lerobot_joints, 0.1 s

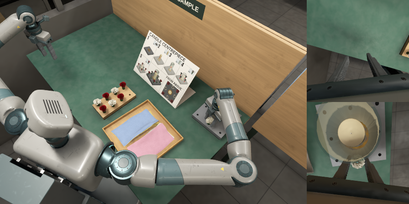R joints 88 73 -86 101 -90 92 -112, 537 -510 61, 0 0 -100, -64 -77 0, 46. L joints 108 72 -82 107 -76 112 -142, 486 473 238, 0 0 -100, 0 -100 0, 61. Torso joints 590. Base. Camera -76 -408 1078, 50 20 -84, 39 -92 1
{"right_j1.pos": 88.0, "right_j2.pos": 73.4, "right_j3.pos": -85.7, "right_j4.pos": 101.5, "right_j5.pos": -90.1, "right_j6.pos": 92.2, "right_j7.pos": -112.0, "right_grip.pos": 36, "left_j1.pos": 108.5, "left_j2.pos": 72.0, "left_j3.pos": -82.3, "left_j4.pos": 107.0, "left_j5.pos": -76.5, "left_j6.pos": 112.2, "left_j7.pos": -141.8, "left_grip.pos": 48, "t1.pos": 590.4, "forward.pos": 0.0, "left.pos": 0.0, "turn_left.pos": 0.0}

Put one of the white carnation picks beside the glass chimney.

{"right_j1.pos": 87.1, "right_j2.pos": 73.4, "right_j3.pos": -86.2, "right_j4.pos": 101.5, "right_j5.pos": -90.6, "right_j6.pos": 91.0, "right_j7.pos": -112.1, "right_grip.pos": 34, "left_j1.pos": 108.6, "left_j2.pos": 71.7, "left_j3.pos": -82.3, "left_j4.pos": 106.8, "left_j5.pos": -76.4, "left_j6.pos": 112.4, "left_j7.pos": -141.8, "left_grip.pos": 48, "t1.pos": 589.5, "forward.pos": 0.2, "left.pos": 0.0, "turn_left.pos": 0.0}
